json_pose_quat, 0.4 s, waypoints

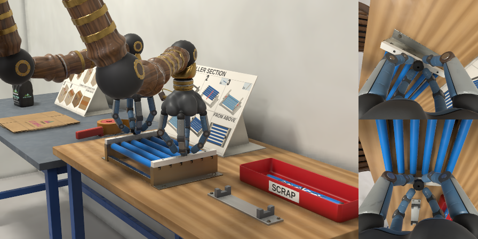R 592 0 99, 0 0 -100, 76 -65 0, 38, tips 0 -29 178, 29 -2 178, 3 28 177, -27 2 177. L 591 317 99, 0 0 -100, 26 97 0, 38, tips 0 29 178, 28 -2 178, -3 -28 177, -28 2 177. Base. Camera -309 -1431 582, 51 83 -23, 85 -53 -2
{"right": {"position": [0.592, 0.000, 0.099], "rotation": [0.001, -0.908, -0.419, 0.002], "gripper": 0.038, "thumb": [0.000, -0.029, 0.178], "index": [0.029, -0.002, 0.178], "middle": [0.003, 0.028, 0.177], "ring": [-0.027, 0.002, 0.177]}, "left": {"position": [0.591, 0.317, 0.099], "rotation": [0.000, 0.130, 0.992, -0.001], "gripper": 0.038, "thumb": [0.000, 0.029, 0.178], "index": [0.028, -0.002, 0.178], "middle": [-0.003, -0.028, 0.177], "ring": [-0.028, 0.002, 0.177]}, "base": [0.000, 0.000, 0.000]}

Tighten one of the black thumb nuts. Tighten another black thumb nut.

{"right": {"position": [0.592, -0.004, 0.140], "rotation": [0.002, -0.908, -0.419, 0.002], "gripper": 0.075, "thumb": [0.000, -0.047, 0.179], "index": [0.047, 0.000, 0.179], "middle": [0.001, 0.047, 0.178], "ring": [-0.046, 0.000, 0.179]}, "left": {"position": [0.591, 0.321, 0.140], "rotation": [0.000, 0.131, 0.991, -0.001], "gripper": 0.074, "thumb": [0.000, 0.047, 0.179], "index": [0.047, 0.000, 0.179], "middle": [0.000, -0.047, 0.178], "ring": [-0.047, 0.000, 0.178]}}
